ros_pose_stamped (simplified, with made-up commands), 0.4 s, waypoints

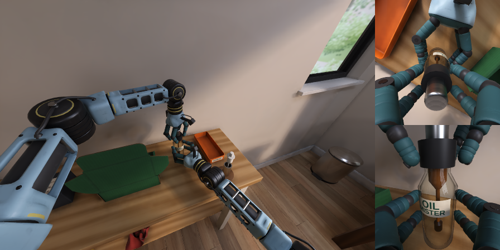R 553 139 66, 62 78 -5, 78 -62 0, 46, tips 18 -30 130, 19 32 131, -19 32 131, -19 -30 131. L 557 145 142, 0 -1 -100, -92 40 0, 40, tips 19 28 131, 19 -28 131, -19 -28 131, -19 28 131. Base. Camera 139 17 537, 78 15 -61, 19 -98 0
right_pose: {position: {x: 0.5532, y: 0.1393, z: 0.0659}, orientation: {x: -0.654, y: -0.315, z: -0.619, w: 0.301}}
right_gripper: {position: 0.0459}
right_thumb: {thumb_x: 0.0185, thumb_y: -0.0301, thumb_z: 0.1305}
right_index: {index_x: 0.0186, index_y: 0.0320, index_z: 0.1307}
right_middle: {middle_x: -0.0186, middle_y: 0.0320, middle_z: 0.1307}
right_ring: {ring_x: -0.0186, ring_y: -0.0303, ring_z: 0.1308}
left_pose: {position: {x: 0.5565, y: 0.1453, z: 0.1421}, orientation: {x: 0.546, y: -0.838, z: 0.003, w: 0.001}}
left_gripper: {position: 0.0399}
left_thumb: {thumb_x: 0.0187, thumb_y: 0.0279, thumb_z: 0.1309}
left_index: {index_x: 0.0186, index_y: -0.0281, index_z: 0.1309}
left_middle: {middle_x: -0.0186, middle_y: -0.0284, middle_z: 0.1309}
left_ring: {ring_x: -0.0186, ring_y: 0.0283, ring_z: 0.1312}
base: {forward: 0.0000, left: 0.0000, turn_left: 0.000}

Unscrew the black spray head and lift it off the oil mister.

right_pose: {position: {x: 0.5534, y: 0.1394, z: 0.0655}, orientation: {x: -0.654, y: -0.315, z: -0.619, w: 0.301}}
right_gripper: {position: 0.0308}
right_thumb: {thumb_x: 0.0185, thumb_y: 0.0008, thumb_z: 0.1199}
right_index: {index_x: 0.0176, index_y: -0.0150, index_z: 0.1057}
right_middle: {middle_x: -0.0196, middle_y: -0.0150, middle_z: 0.1057}
right_ring: {ring_x: -0.0196, ring_y: 0.0157, ring_z: 0.1078}
left_pose: {position: {x: 0.5567, y: 0.1453, z: 0.1417}, orientation: {x: 0.545, y: -0.839, z: 0.003, w: 0.001}}
left_gripper: {position: 0.0300}
left_thumb: {thumb_x: 0.0187, thumb_y: 0.0229, thumb_z: 0.1309}
left_index: {index_x: 0.0186, index_y: -0.0231, index_z: 0.1309}
left_middle: {middle_x: -0.0186, middle_y: -0.0234, middle_z: 0.1309}
left_ring: {ring_x: -0.0186, ring_y: 0.0233, ring_z: 0.1312}
base: {forward: 0.0001, left: 0.0000, turn_left: 0.000}
